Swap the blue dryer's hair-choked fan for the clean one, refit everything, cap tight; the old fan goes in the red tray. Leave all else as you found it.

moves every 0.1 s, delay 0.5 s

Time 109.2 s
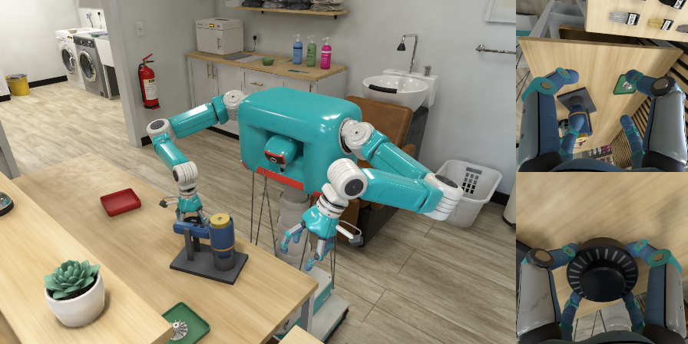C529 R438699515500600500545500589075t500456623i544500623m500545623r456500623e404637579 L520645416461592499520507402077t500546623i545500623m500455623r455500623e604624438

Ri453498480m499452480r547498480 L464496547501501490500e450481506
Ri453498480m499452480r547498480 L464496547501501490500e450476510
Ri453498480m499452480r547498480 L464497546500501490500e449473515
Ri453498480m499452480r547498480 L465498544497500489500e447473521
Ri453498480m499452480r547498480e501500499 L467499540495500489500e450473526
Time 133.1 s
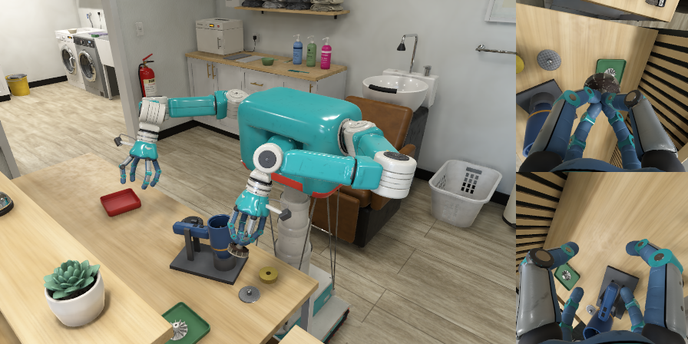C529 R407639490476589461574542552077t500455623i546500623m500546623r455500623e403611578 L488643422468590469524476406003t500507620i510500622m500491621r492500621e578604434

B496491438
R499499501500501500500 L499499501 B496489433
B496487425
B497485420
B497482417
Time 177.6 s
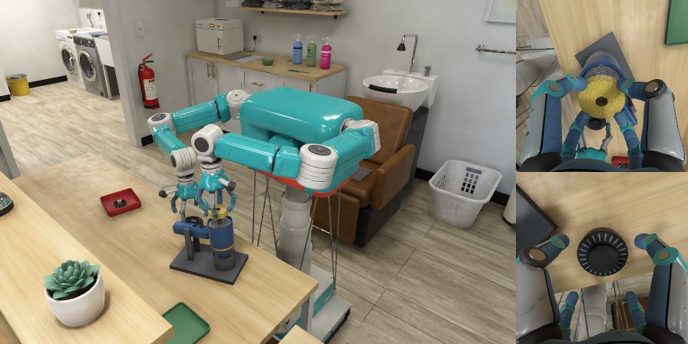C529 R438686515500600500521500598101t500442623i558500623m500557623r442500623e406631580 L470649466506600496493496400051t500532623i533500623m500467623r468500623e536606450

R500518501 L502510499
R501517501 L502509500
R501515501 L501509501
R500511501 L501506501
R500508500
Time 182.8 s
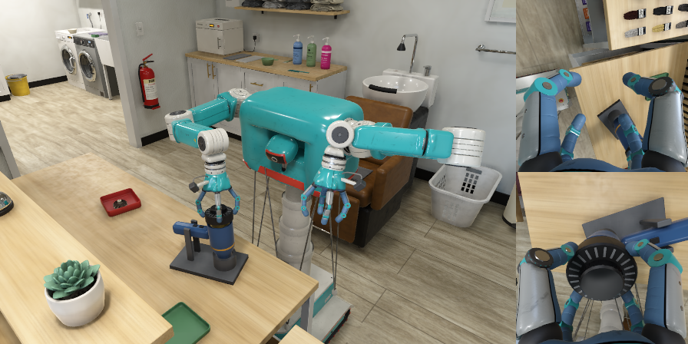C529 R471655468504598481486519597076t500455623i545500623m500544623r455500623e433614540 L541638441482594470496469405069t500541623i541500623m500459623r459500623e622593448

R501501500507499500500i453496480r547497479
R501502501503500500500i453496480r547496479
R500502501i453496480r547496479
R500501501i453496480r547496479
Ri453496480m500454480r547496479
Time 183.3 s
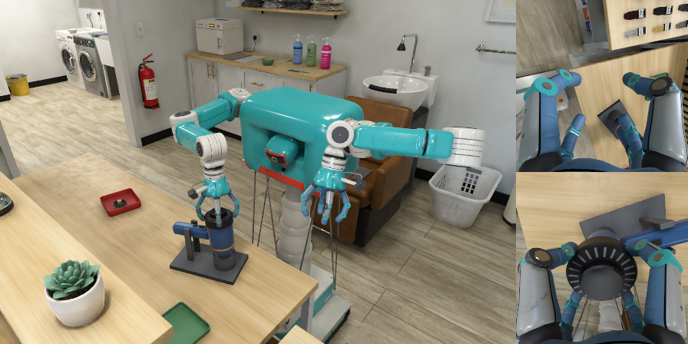C529 R471656466505600492486508599076t500455623i545500623m500544623r455500623e439613536 L541638441482594470496469405069t500541623i541500623m500459623r459500623e622593448

Ri453496480r547496479
Ri453496480r547496479
R500500500500503500500i453496480r547496479
R500500500500515500500i453496480r547496479
R500500501500529500500i453496480r547496479e498499501
R500500501501542499500i453496480r547496479
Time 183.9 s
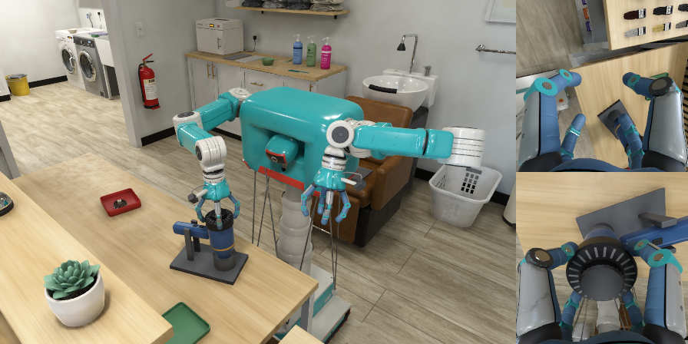C529 R471657467505600495486505599076t500455623i545500623m500544623r455500623e441614536 L541638441482594470496469405069t500541623i541500623m500459623r459500623e622593448

R500500500501551498500i453496480r547496479
R500500500501554498500i453496480r547496479
R500500500502555498500i453496480r547496479e500500500
R500500500502555498500t500531491i453496480r547496479
R500500500501555499500i453496480r547496479
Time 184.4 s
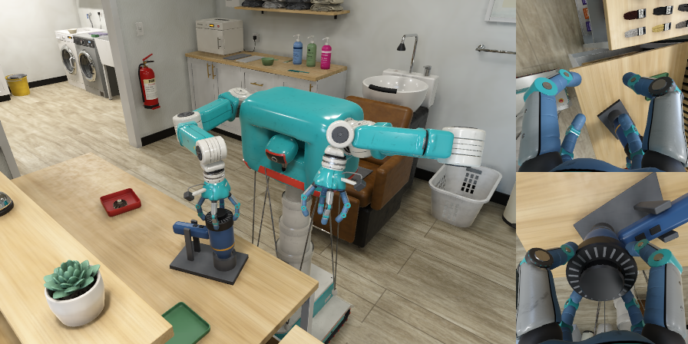C529 R471657467505600496526503597076t500455623i545500623m500544623r455500623e441613536 L542638441482594470496469405069t500541623i541500623m500459623r459500623e622593448

R500500501501555499500i453496480r547496479
R500500501501555498500i453496480r547496479
R500500500501555498500i453496480m500454481r547496479e498500502
R500500501501555499500i453496480r547496479
R500500501502554499500i453496481r547496479
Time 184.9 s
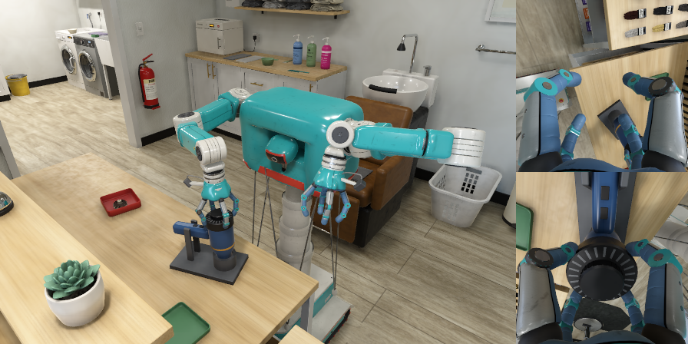C529 R471657467504600496596497527076t500455623i545500623m500544623r455500623e441614535 L541638441482594470496469405069t500541623i541500623m500459623r459500623e622594448

R500500500502554499500i453495481r547496479
R499500500501555499500i453495481r547496479
R499500501501555499500i453495481m500455481r547495479e498500501
R499500501502555499500i453495481r547495479
R499500500502555499500i453495481r547495479
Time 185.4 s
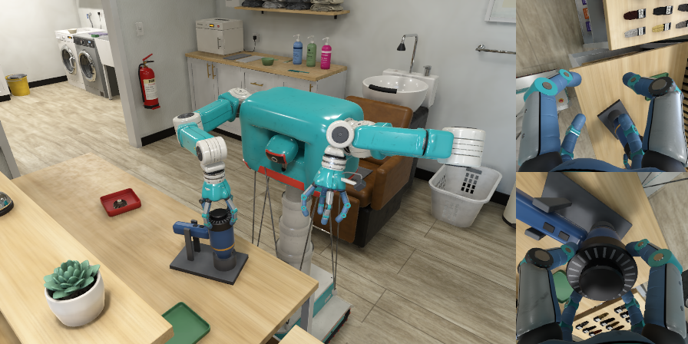C529 R471657467505600496572494431076t500455623i545500623m500544623r455500623e441615535 L541638441482594470496469405069t500541623i541500623m500459623r459500623e622593448

R500500500502555499500i453495481r547495479
R500500501502555499500i453495481r547495479
R500500501501555499500i453495481r547495479
R500500501502555499500i453495481r547495479e500502500
R500500500502555498500i453495480r547495479
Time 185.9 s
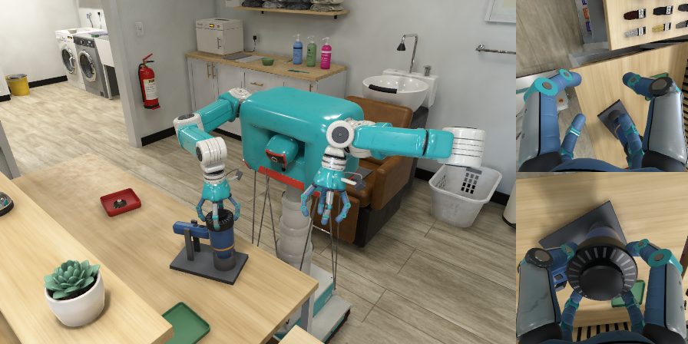C529 R471657467505600496477497403076t500455623i545500623m500544623r455500623e442616535 L541638441482594470496469405069t500541623i541500623m500459623r459500623e622593448

R500500500502554499500i453495480r547495479
R500500501502554499500i454495481r547495479
R500500501502555498500i454495481r547495479e499501500
R500500500502555498500i453495481r547495479
R500500500502551499500i453495481r547495479
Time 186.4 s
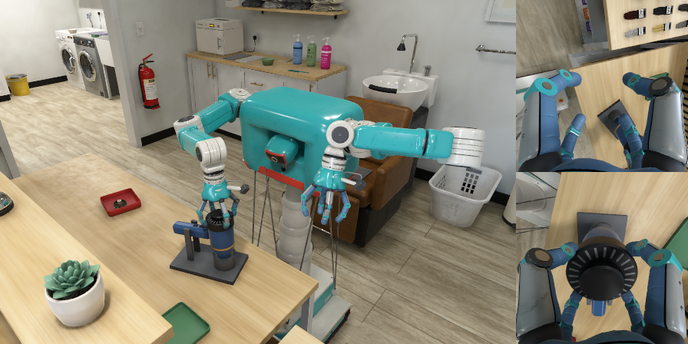C529 R471658467505600496404504471076t500455623i545500623m500544623r455500623e442617535 L542638441482594470496469405069t500541623i541500623m500459623r459500623e622593448

R500500500501532500500t500532491i454495481r548495479
R500500500500511500500i454495481r548495479
Ri454495481m499456482r548495479
Ri454495481r548495479
Rt500525494i463496488m499465489r538496487
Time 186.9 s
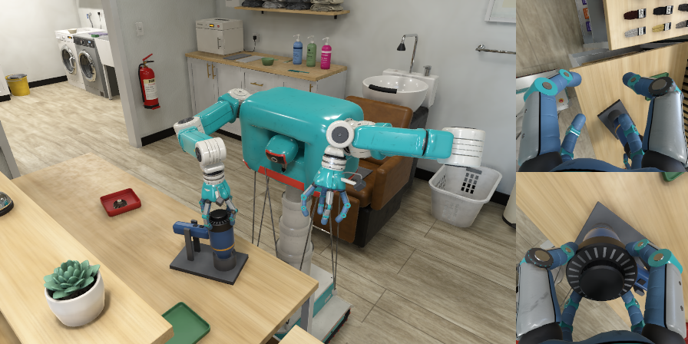C529 R471658467505600496419507559076t500455623i545500623m500544623r455500623e442618535 L541638441482594470496469405069t500541623i541500623m500459623r459500623e622594448

Rt500509499i486498498m500487498r514498498
Rt500499500i501500500m500501500r499500500
Rt500498500i502500500m500502500r498500500
Rt500497500i503500500m500502500r498500500
Rt500496500i503500500m500503500r497500500
Rt500493500i507500500m500508500r493500500
R501498501t500495500i506500500m500506500
Ri504500500r496500500
hold
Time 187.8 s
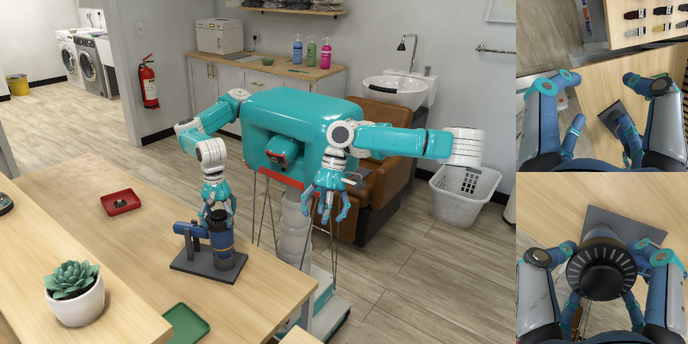C529 R471658467505600496432506573082t500452623i548500623m500547623r452500623e442619535 L541638441482594470496469405069t500541623i541500623m500459623r459500623e622594448

R501499501500497500500
R501499501499483501500
R500499500499466501500
R500498500498453502500
R501498501498446502500
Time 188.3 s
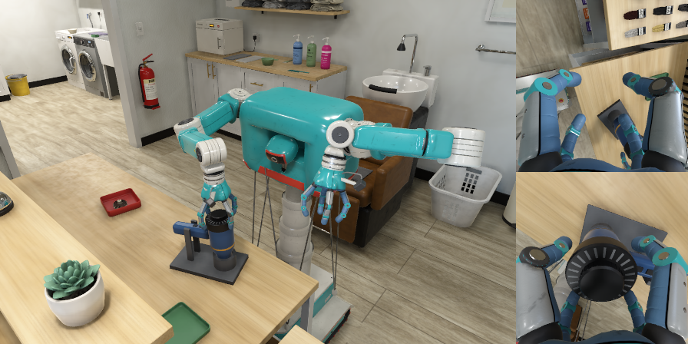C529 R471658467505600496432506573094t500446623i554500623m500553623r446500623e442619535 L541638441482594470496469405069t500541623i541500623m500459623r459500623e622594448

R501498501498444502500e499493500
R500498500498443503500
R500498500498443503500
R501499501498443502500
R501499501498443502500
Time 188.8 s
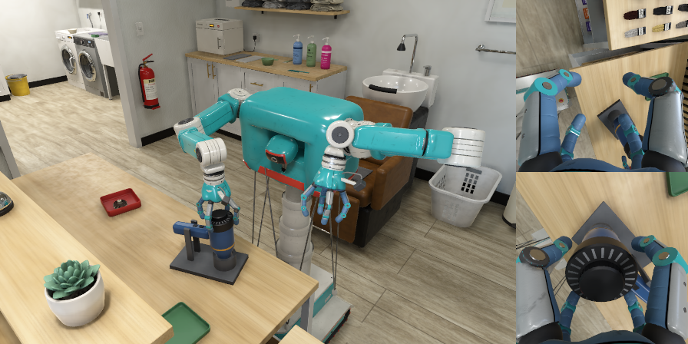C529 R471658467505600496401505514094t500446623i554500623m500553623r446500623e442619535 L541638441482594470496469405069t500541623i541500623m500459623r459500623e622594448

R500499501498443502500
R500498501498443502500
R500498500498443502500e499495501
R500498500498443503500
R500498501497443503500
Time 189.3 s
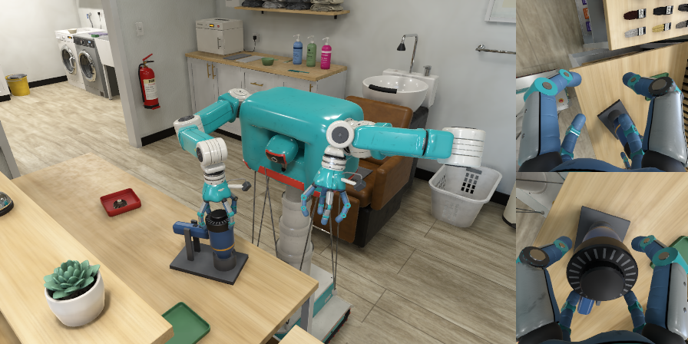C529 R471658467504600496433500426094t500446623i554500623m500553623r446500623e442617535 L541638441482594470496469405069t500541623i541500623m500459623r459500623e622593448

R501499501498442502500
R501499501498442502500
R501498500498443502500
R501498500498443503500e500495500
R501498501498443503500
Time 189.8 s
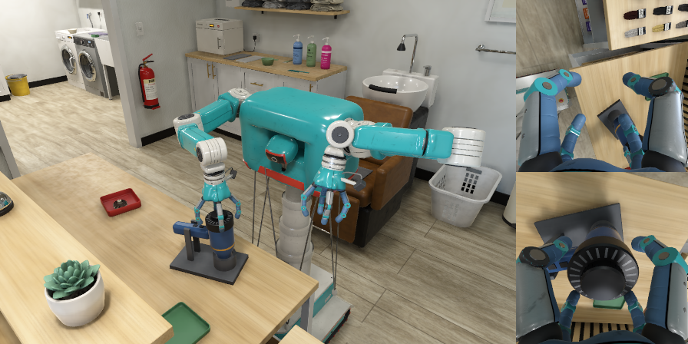C529 R471658467504600495545494411094t500446623i554500623m500553623r446500623e441615536 L541638441482594470496469405069t500541623i541500623m500459623r459500623e622593448

R500498501498443502500
R500499501498443502500
R501499501498444502500
R501498501498453502500
R501499501498465502500
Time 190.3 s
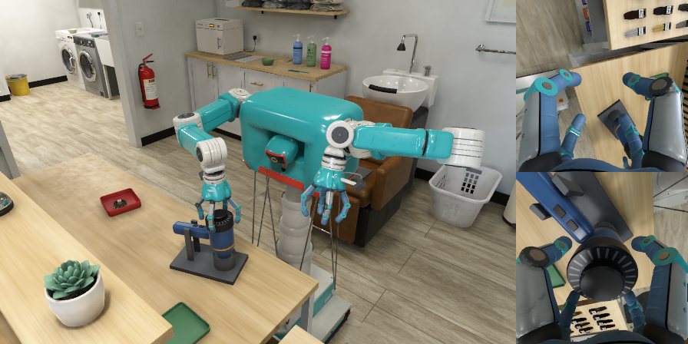C529 R471658467504600495600496499094t500446623i554500623m500553623r446500623e441614536 L541638441482594470496469405069t500541623i541500623m500459623r459500623e622594448

R500499500499481501500
hold
hold
R501498501500500500500
Rt500507500i495500500m500495500r505500500
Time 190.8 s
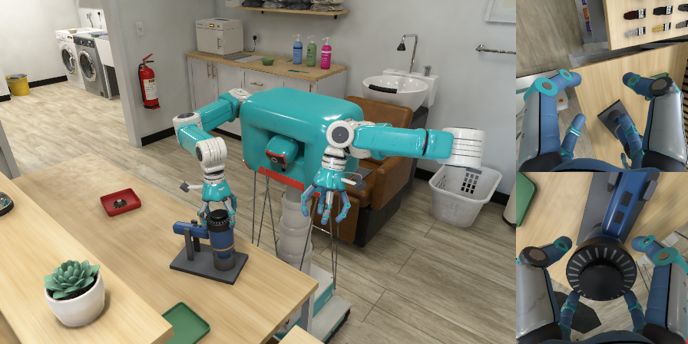C529 R471658467504600495561501579094t500446623i554500623m500553623r446500623e441614536 L541638441482594470496469405069t500541623i541500623m500459623r459500623e622594448

Rt500515500i488500500m500487500r513500500
Rt500513500i488500500
Ri488500500m500489500r512500500
Rt500503500i489500499m500486499r513500499
Rt500518496i470500492m500467492r532500492
Rt500531490i454500481m500452480r547500480
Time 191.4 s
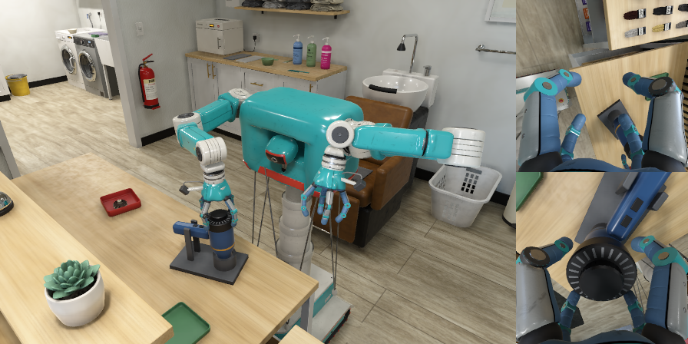C529 R471658467504600495557501582083t500452623i550500623m500549623r450500623e441614536 L541638441482594470496469405069t500541623i541500623m500459623r459500623e622594448

Rt500533490i453500480m500452479r548500479
R500499501500502500500t500532490
R500499501500514500500e499498501
R500499501501529499500
R500499501501542498500
R500499501502551498500
R500499500502554498500e501499499
R500499500501554498500
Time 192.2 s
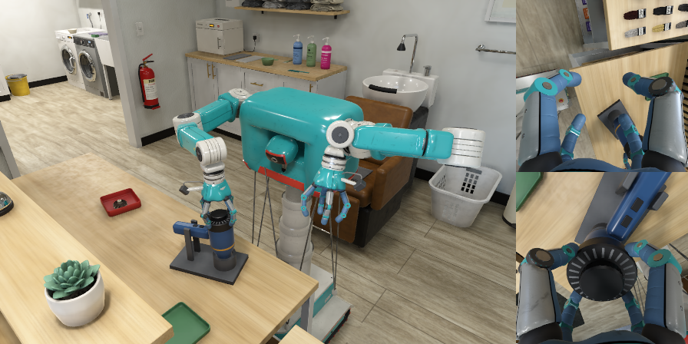C529 R471658467504600495560501580075t500456623i544500623m500545623r455500623e441614536 L541638441482594470496469405069t500541623i541500623m500459623r459500623e622593448

R500499500501554498500
R500499500502555498500
R500499500501555498500
R500499500501555498500e499500500
R500499500501555498500
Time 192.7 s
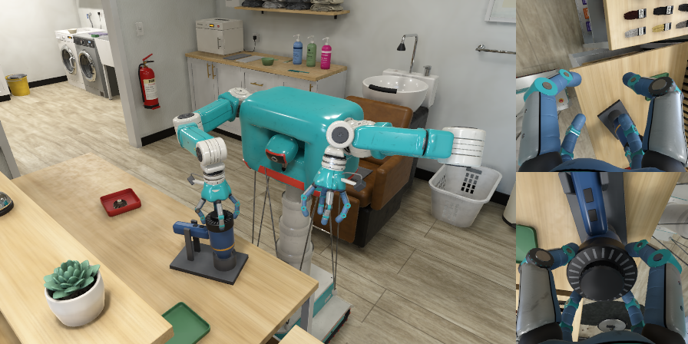C529 R471658467504600496600496506075t500456623i544500623m500545623r455500623e441614536 L541638441482594470496469405069t500541623i541500623m500459623r459500623e622593448

R500499500501555499500
R500499500501555499500
R500499500501554499500
R500499500501554499500e499501501
R500499501501555499500
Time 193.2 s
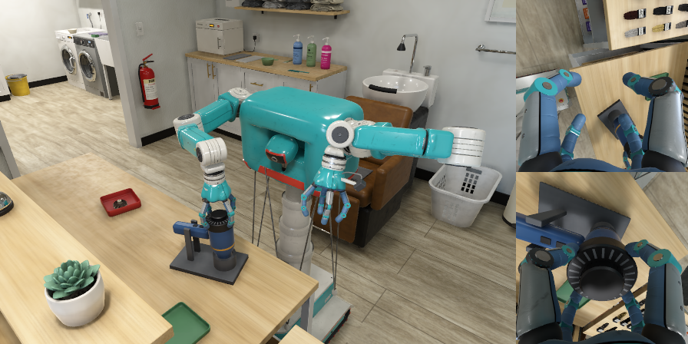C529 R471658467505600496555495417075t500456623i544500623m500545623r455500623e442615535 L541638441482594470496469405069t500541623i541500623m500459623r459500623e622593448

R500499501501555499500
R500499501501555499500
R500499501502554499500e500501500
R500499501502553499500
R500499501502549500500
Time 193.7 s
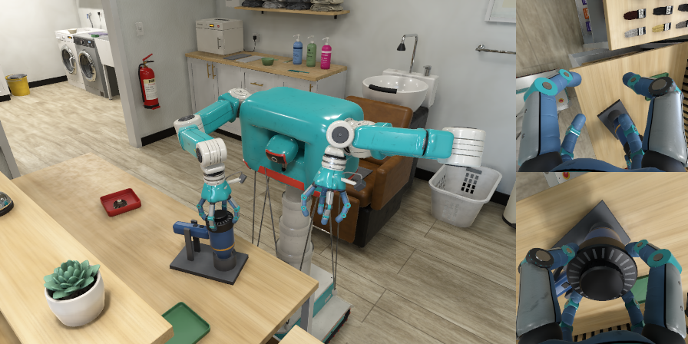C529 R471658467505600497456499410075t500456623i544500623m500545623r455500623e442617535 L541638441482594470496469405069t500541623i541500623m500459623r459500623e622593448

R500499501501543500500
R500499501501535500500
R500499501501526500500
R500499502501516501500
hold
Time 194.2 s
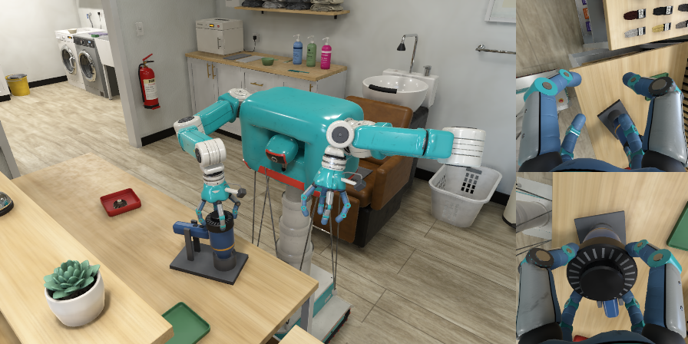C529 R471658467506600496401506490075t500456623i544500623m500545623r455500623e442618535 L541638441482594470496469405069t500541623i541500623m500459623r459500623e622593448

hold
Rt500524494i463499488m499462487r537499488
Rt500508499i486500498m500486498r514500498
Rt500499500i501500500m500501500r499500500
Rt500498500i502500500m500502500r498500500
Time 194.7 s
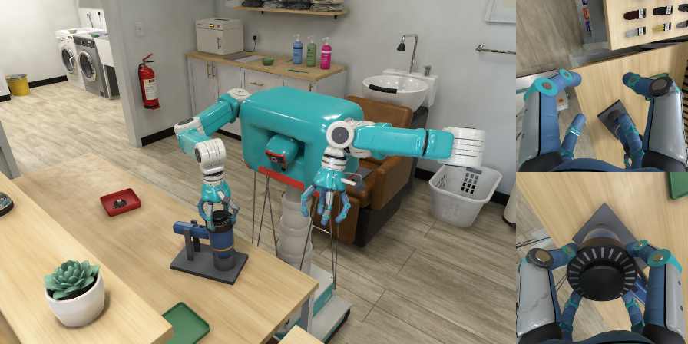C529 R471658466506600496406507534075t500456623i544500623m500545623r456500623e442619535 L541638441482594470496469405069t500541623i541500623m500459623r459500623e622593448

Rt500497500i502500500m500503500r497500500
Rt500497500i502500500m500504500r496500500
Rt500491500i508500500m500509500r491500500
R501499500t500493500m500507500r493500500
Ri505500500
Rt500499500m500501500
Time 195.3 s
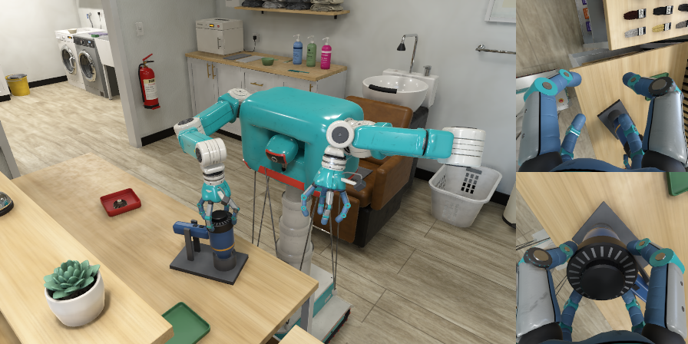C529 R471658467505600496407506536080t500453623i548500623m500547623r454500623e442619535 L541638441482594470496469405069t500541623i541500623m500459623r459500623e622593448

hold
hold
R501496501
R500486501
R497475502e497483502
R489468506498499501500
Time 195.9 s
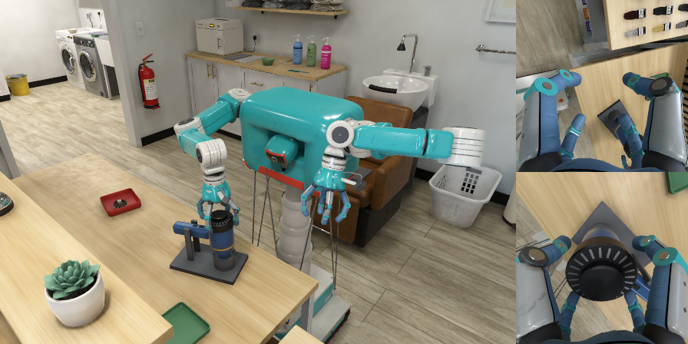C529 R471659467504600496407506537096t500445623i555500623m500555623r446500623e442619535 L541638441482594470496469405069t500541623i541500623m500459623r459500623e622593448

R478467510496499503500
R463475515493499506500
R452483518491498507500
R448487519490498508500
R448487519490498508500
R449487519491498508500
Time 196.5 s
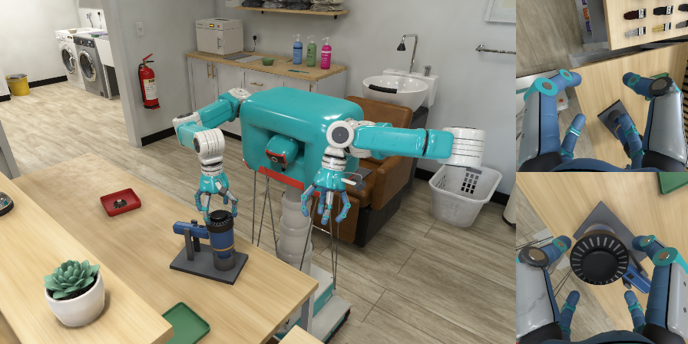C529 R467648468503600493407505536096t500445623i555500623m500555623r446500623e438612538 L542638441482594470496469405069t500541623i541500623m500459623r459500623e622593448

R449487519491498508500
R451488518491498508500
R455489517492498507500e480498535
R465491513494499506500
R477493509496500504500
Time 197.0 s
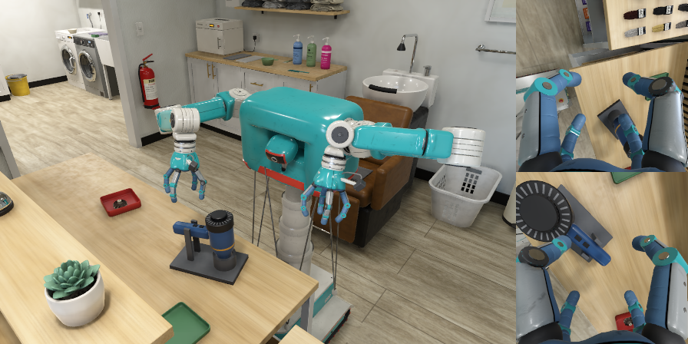C529 R440639477490596475406499533096t500445623i555500623m500555623r446500623e418611555 L541638441482594470496469405069t500541623i541500623m500459623r459500623e622593448

R489496504498500502500
hold
hold
hold
R501498501
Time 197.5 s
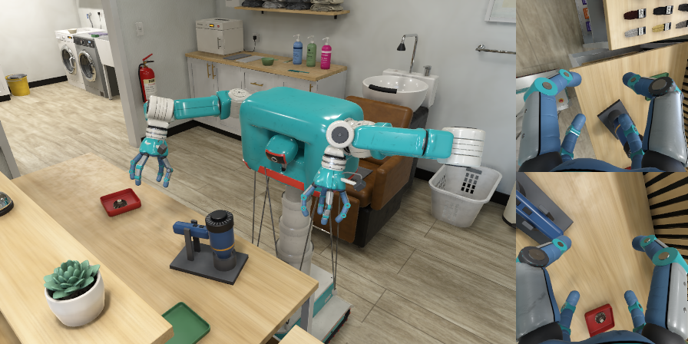C529 R416634484479590461405491531096t500445623i555500623m500555623r446500623e408611571 L541638441482594470496469405069t500541623i541500623m500459623r459500623e622593448

hold
hold
hold
hold
hold
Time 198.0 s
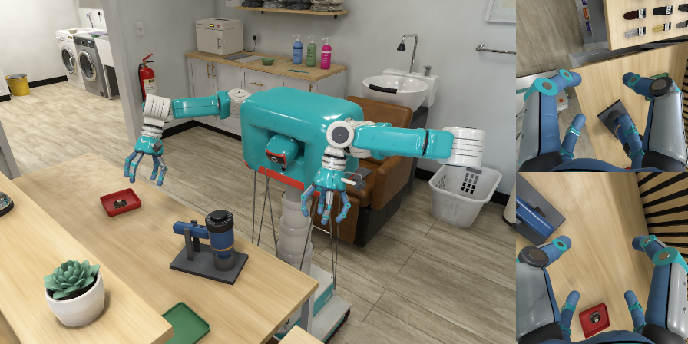C529 R414633484478589460405491531096t500445623i555500623m500555623r446500623e408611572 L541638441482594470496469405069t500541623i541500623m500459623r459500623e622593448

hold
hold
hold
hold
hold
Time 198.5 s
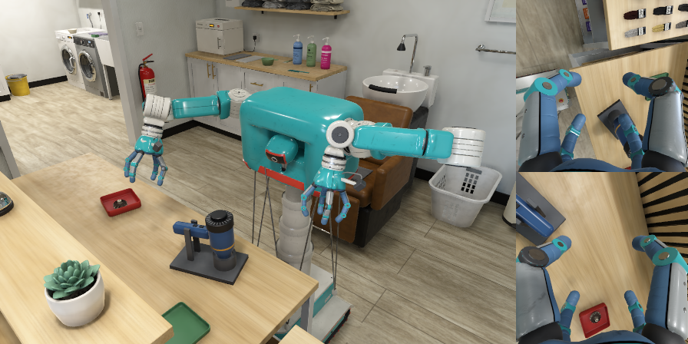C529 R414633484478589460405491531096t500445623i555500623m500555623r446500623e408611572 L541638441482594470496469405069t500541623i541500623m500459623r459500623e622593448

done
